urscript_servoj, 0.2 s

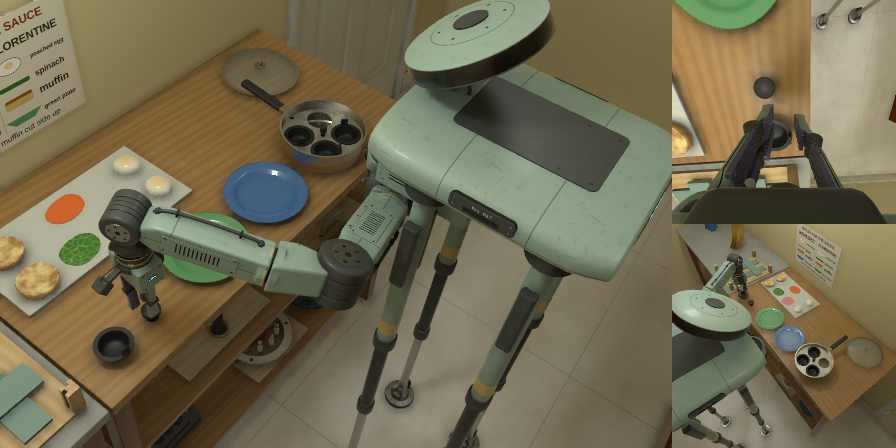R joints -110 106 80 82 -106 -102 121, 444 512 115, 0 -2 -100, -100 10 0, 26. Torso joints 618. Base. Camera -202 970 1226, 33 -57 -75, -81 -58 9
servoj([-1.9171, 1.8488, 1.4028, 1.4281, -1.8429, -1.7793, 2.1041])
rq_move(200)
set_torso([0.618])
set_base([0.000, 0.000, 0.0000])

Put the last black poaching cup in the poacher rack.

servoj([-1.8641, 1.8264, 1.4418, 1.2663, -1.7864, -1.7665, 2.1668])
set_base([0.000, 0.000, -0.0002])
